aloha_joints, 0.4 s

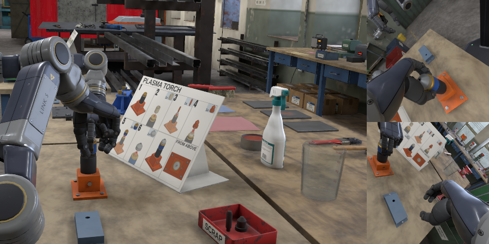R joints 60 66 -56 120 60 -96 27, 454 -221 218, 5 2 -100, 97 23 5, 31, tips 15 24 124, 23 69 125, 6 70 126, -10 40 66, -21 39 60. L joints 12 85 -79 37 115 -94 -92, 569 58 131, 0 0 -100, 48 88 0, 35, tips 15 -21 124, 23 -71 125, 6 -72 125, -10 -42 56, -22 -42 51. Torso joints 615. Base. Camera 26 -1096 527, 58 78 -25, 81 -59 4
[0.214, 1.479, -1.382, 0.650, 2.010, -1.649, -1.612, 0.37, 0.015, -0.021, 0.124, 0.023, -0.071, 0.125, 0.006, -0.072, 0.125, -0.010, -0.042, 0.056, -0.022, -0.042, 0.051, 1.040, 1.152, -0.971, 2.094, 1.049, -1.671, 0.479, 0.32, 0.015, 0.024, 0.124, 0.023, 0.069, 0.125, 0.006, 0.070, 0.126, -0.010, 0.040, 0.066, -0.021, 0.039, 0.060, 0.615, 0.000, 0.000, 0.000]

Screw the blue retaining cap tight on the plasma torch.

[0.033, 1.513, -1.388, 0.355, 1.967, -1.867, -1.984, 0.40, 0.015, -0.018, 0.124, 0.023, -0.073, 0.125, 0.006, -0.074, 0.125, -0.010, -0.041, 0.056, -0.022, -0.042, 0.051, 1.040, 1.152, -0.971, 2.094, 1.049, -1.671, 0.479, 0.32, 0.015, 0.023, 0.124, 0.023, 0.070, 0.125, 0.006, 0.070, 0.125, -0.010, 0.040, 0.066, -0.022, 0.039, 0.059, 0.615, 0.000, 0.000, 0.000]
